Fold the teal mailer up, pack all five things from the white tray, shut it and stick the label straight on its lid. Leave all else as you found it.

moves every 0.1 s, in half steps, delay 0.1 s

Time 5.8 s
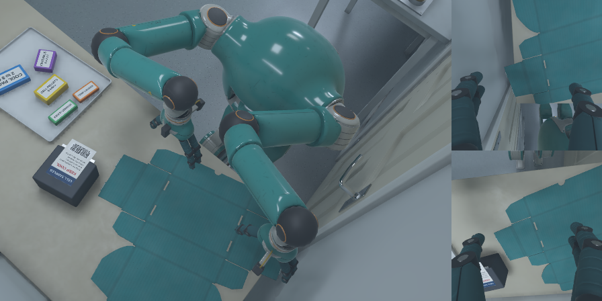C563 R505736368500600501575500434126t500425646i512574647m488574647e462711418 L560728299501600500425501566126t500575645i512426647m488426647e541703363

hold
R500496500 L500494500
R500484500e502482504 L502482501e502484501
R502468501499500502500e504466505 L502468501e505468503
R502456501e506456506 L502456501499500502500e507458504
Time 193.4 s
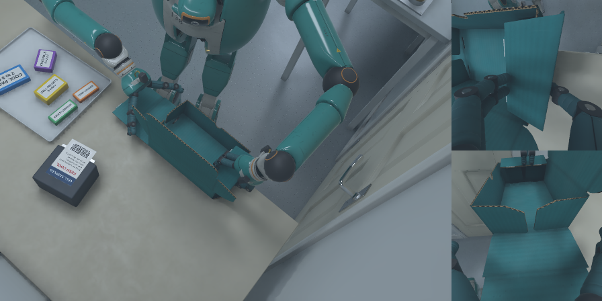C563 R493761407564554445435499424126t500398626i512602629m488603628e404740490 L545760359466590526571543444054t500538645i512468647m488466647e609704403

R505436508514498520500 Lt500478496i500517495m500520495
R502480501
hold
hold
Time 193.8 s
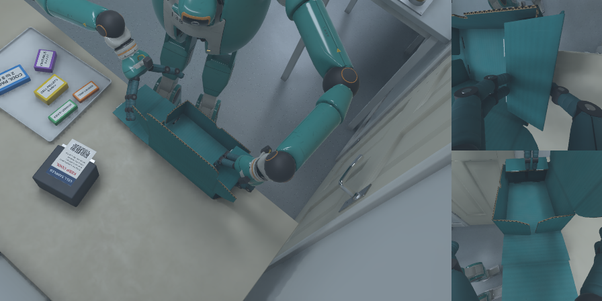C563 R493750409558565450436498423126t500398626i512602629m488602629e403732483 L545760359467590527571543444054t500538645i512468647m488466647e609704403

hold
hold
hold
R500498500
hold
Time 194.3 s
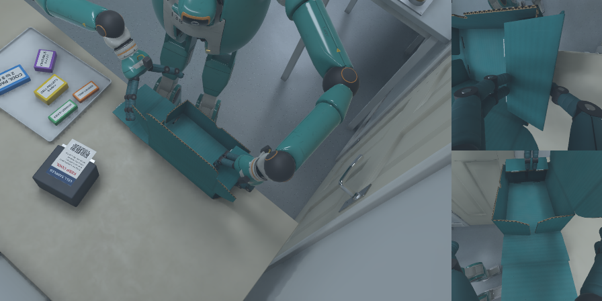C563 R493750409558564450436498423126t500398626i512602629m488602629e403732483 L545760359466590526571543444054t500538646i512468647m488466647e609704403

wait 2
Rt500501501i500499501m500499501
Rt500507506i500492506m500493506
Rt500517514i500482513m500483513
Rt500523517i500476515m500476515
Rt500521514i500478513m500478513
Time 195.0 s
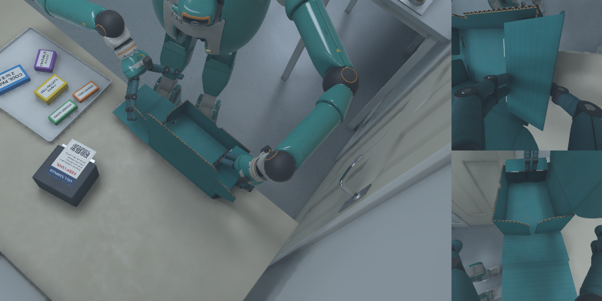C563 R493750409558564450436498423126t500408634i512592636m488593637e403732483 L545760359466590526571543444054t500538646i512468647m488466647e609704403

hold
hold
hold
hold
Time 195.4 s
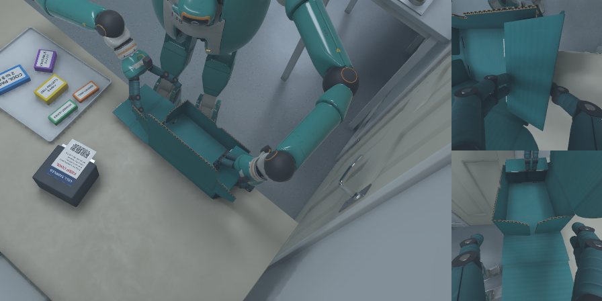C563 R493750409558564450436498423126t500425645i512574646m488575647e403732483 L545760359466590526571543444054t500538646i512468647m488466647e609704403

Rt500508500i500491500m500491500 L500502500498500499500
R504500498t500512500i500488500m500488500 L499504502
R512498488500498504500t500511500i500489500m500489500 L499506502499500497500
R521494478499500509500t500509499i500489499m500490499 L499506502498500496500i500518494m500520494
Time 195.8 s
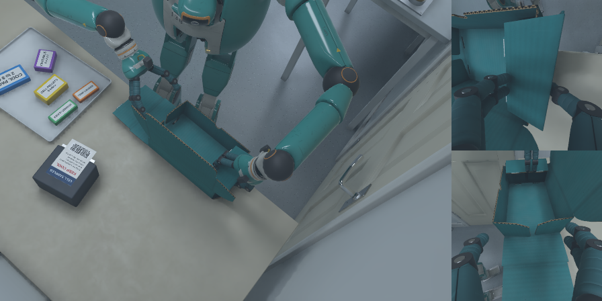C563 R494750408558565450437497422110t500436646i512563647m488563647e404732481 L545761359468591526572541444054t500538646i512468647m488466647e609704403

R525492471501500510500t500507500i500489500m500489500 L497506501
R527492472501500510500t500506500i500489500m500489500 L499506502498500499500
R527492472501500510500t500506500i500488500m500488500 L499506502498500499500
R525494471501500510500t500507500i500488500m500489500 L499504502498500496500t500476495i500520494m500521494
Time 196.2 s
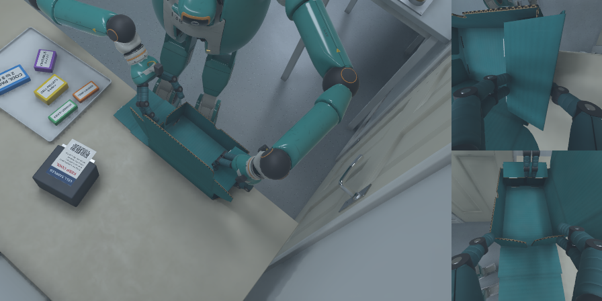C563 R500748401553569451437492422090t500443646i512550647m488551647e410729471 L544762359470592524572539443054t500538646i512468646m488466647e609704403

R525494471501500510500t500507500i500488500m500489500 Lt500475495m500522494
R525492471501500510500t500508500i500488500m500488500 L500504500
R527494472501500510500t500508500i500488500m500488500
R527498472499500509500t500509500i500488500m500488500 Lt500476495
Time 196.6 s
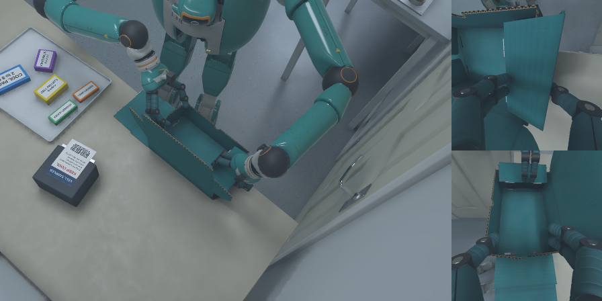C563 R506747395547574451438488422068t500452646i512536647m488537647e418726462 L544762359471593523573537442054t500537646i512468646m488465647e609704403

R526502473500500507500t500509500i500494500m500489500
R524506472500500507500t500509500i500495500m500495500
R523512474t500512500i500496500m500495500
R523518477501502503500t500512500m500498500
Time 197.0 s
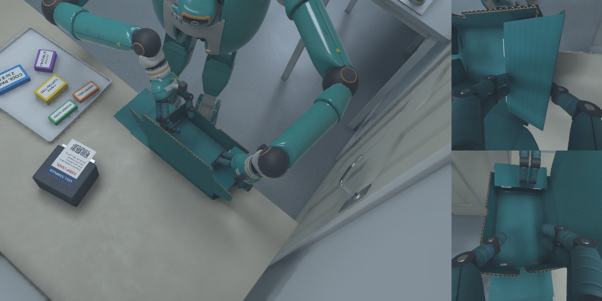C563 R511748389544576452439485422049t500463646i512529647m488529647e424724456 L544762359471593523573537442054t500537646i512468646m488465647e609704403

R522522479t500503499i500496499m500496499
R519524481t500509498i500491498m500491498
R517526484t500503499i500498499m500498499
R517526484t500510498i500495499m500495499e515506495
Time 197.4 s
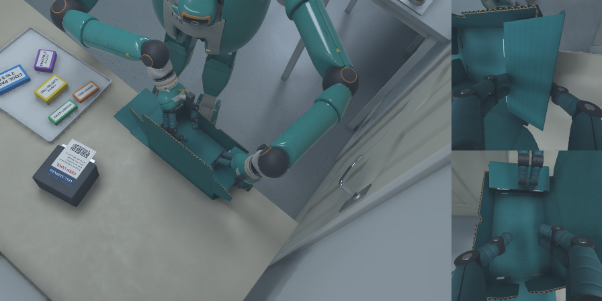C563 R515754385543576452439485422033t500473644i512522645m488522646e430726454 L544762359471593523573537442054t500537646i512468646m488465647e609704403

R514526485t500500501i500504501m500504501
R513528487i500504501m500504501
R511532490
R508532491
